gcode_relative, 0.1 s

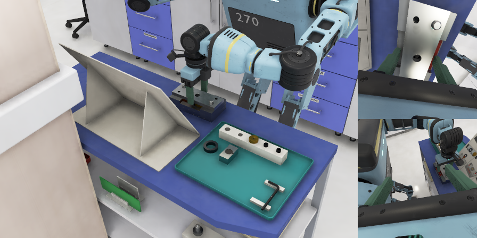R 262 -233 349, 8 88 -46, 100 -8 3, 110. L 431 -28 53, 0 0 -100, -100 -6 0, 68. Base. Camera 1270 663 839, -57 -53 -63, -65 76 -6

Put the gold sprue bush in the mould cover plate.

T2 G91 G1 X0.4 Y3.1 Z11.0 A-0.5 B0.0 C0.5 S67.9
